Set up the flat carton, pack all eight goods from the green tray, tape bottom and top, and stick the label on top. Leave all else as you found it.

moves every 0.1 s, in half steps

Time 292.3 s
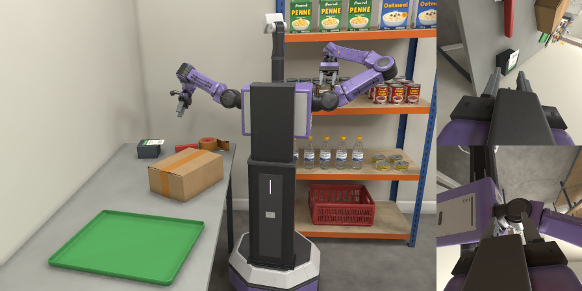C520 R633600729474573437592499461051e691574693 L433647798473557422494418443037e452580764

L366530440490522489500e505484493
L362530440490522489500e499496494
L367530441490520489500e494508497
L402524457494516492500e496508500
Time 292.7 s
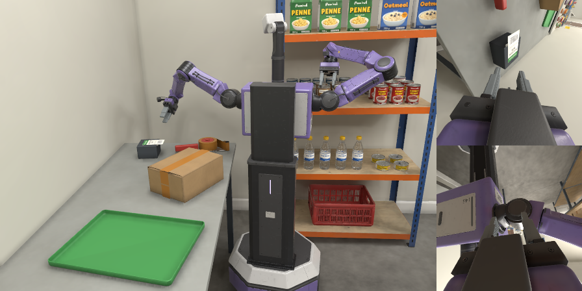C520 R633600729474573437592499461051e691574693 L408652787467553422482415450037e453579763

L442516476e499504503
L477506492e502500504
L495502498
hold
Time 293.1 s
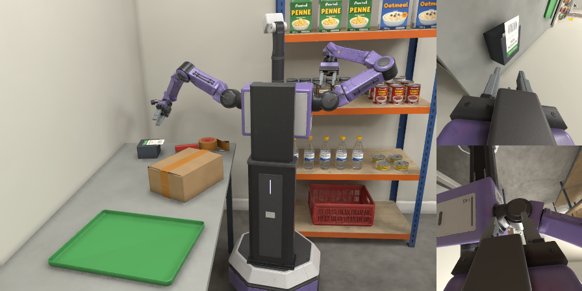C520 R633600729474573437592499461051e691574693 L400654783465553423478415452037e452579764

hold
hold
R500500496 L539500527500526500500e531462515
R500500491e506512499 L577498552500552500500e566428531
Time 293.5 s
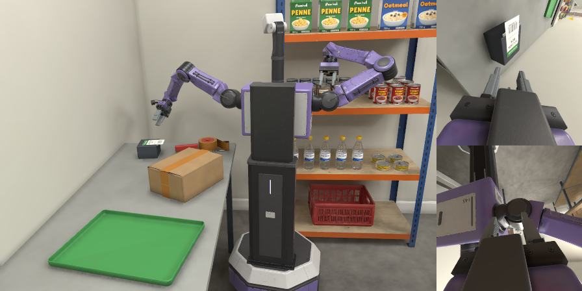C520 R633600729474573437592499461051e691575693 L400655783465553423478415452037e453578764

R500500487e511518499 L612498574500572500500e601406546
R503502485e511520499 L623498578500576500500e620410552
R501502484e510518497 L624500579500576500500e625424547
R496500484e510518497 L622502580499576498500e605440528
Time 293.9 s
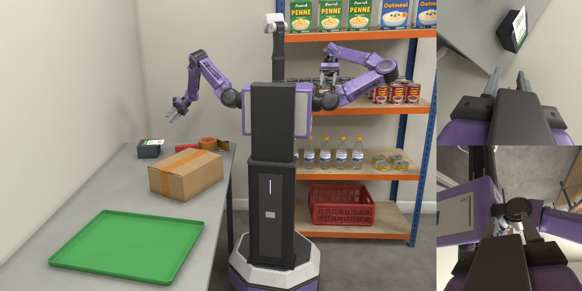C520 R633600726474573437592499461051e693577693 L421654797434552447460415467037e472563772

R494498485e508518498 L622504580499576498500e577456509
R495498487e508518498 L624502581499576498500e554468499
R497500486e508516498 L627500582502576499500e541476496
R497500486e508516498 L629498586502576499500
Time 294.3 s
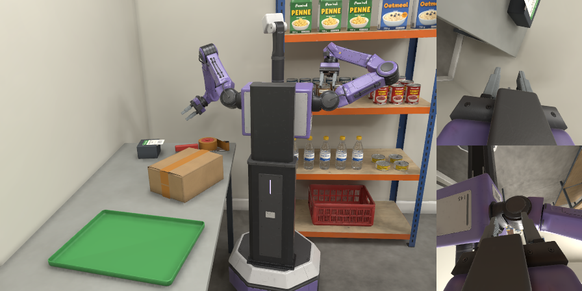C520 R632600724474573437592499461051e694580692 L439655809418552476450415486037e484557774

R497500486e508516498 L630500587502576499500
R497500486e508518498 L630500587502576499500
R497500486e506516499 L632500586501576497500
R497500486e506516499 L636498586501576497500
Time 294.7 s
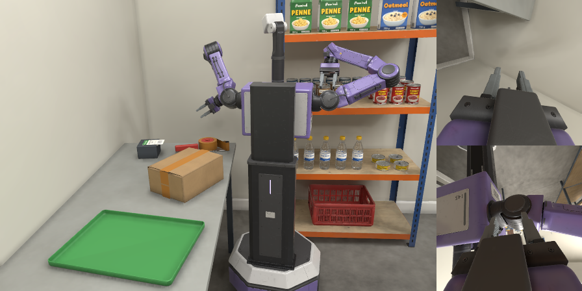C520 R632600722474573437592499461051e695583692 L464655825417553519449415512037e490555774

R497500486e506516499 L638498585502578499500
R497500486e506516499 L638498585502578499500
R499500485e506516499 L640498584502578499500
R497498486e505514497 L642498583502576499500e485518519
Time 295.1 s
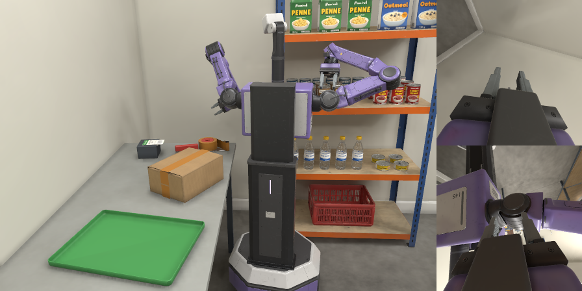C520 R632600719474573437592499461051e696586692 L485655837431553550458415532037e492556776

R497498486e505514497 L640496580502574499500e477524521
R498500488e504512498 L628496575502568499500e476526519
R497500490e504510498 L593496555501550497500
L552494534502530499500
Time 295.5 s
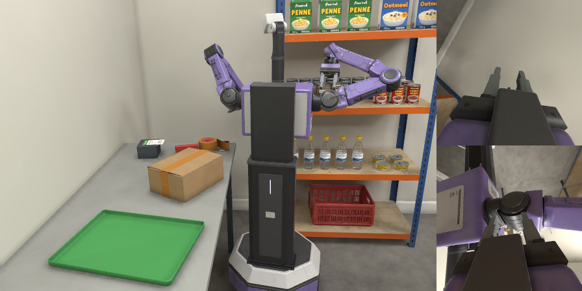C520 R631600717474573437592499461051e697588691 L511655850460553575476415548037e490559780

R499500498 L519496515
L504496507502504499500
hold
hold
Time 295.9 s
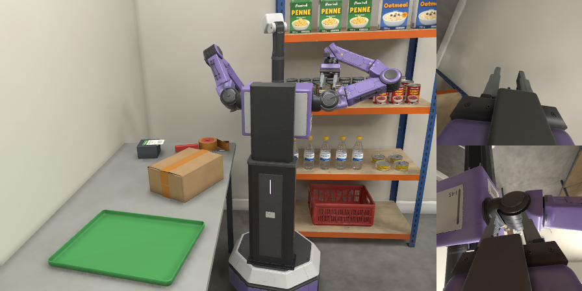C520 R631600717474573437592499461051e697588692 L513655852465553577478415549037e489560780

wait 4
L498498501
hold
hold
hold
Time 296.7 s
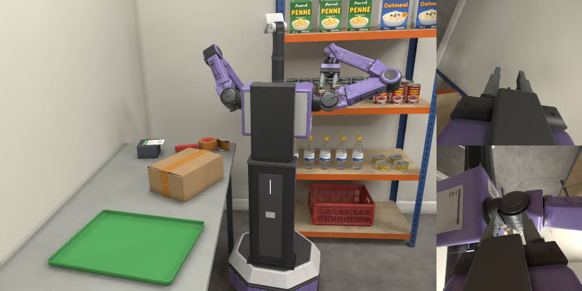C520 R631600717474573437592499461051e697588692 L513654852465553577478415548037e489560780

hold
B498500506
B494500517
B489500531
L495498496 B484499544
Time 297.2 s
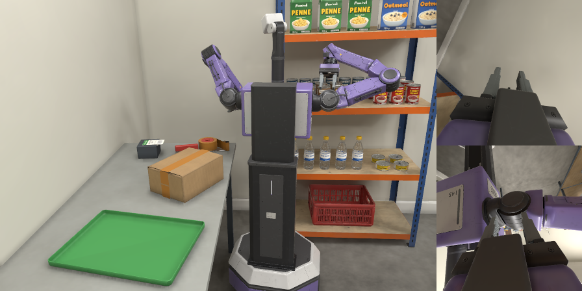C520 R630600718476573436594499465051e697588695 L507655848461553575476415548037e485560775

B481499555
B477499564
L499500498 B475498570
R500500500 L499500498 B472498578
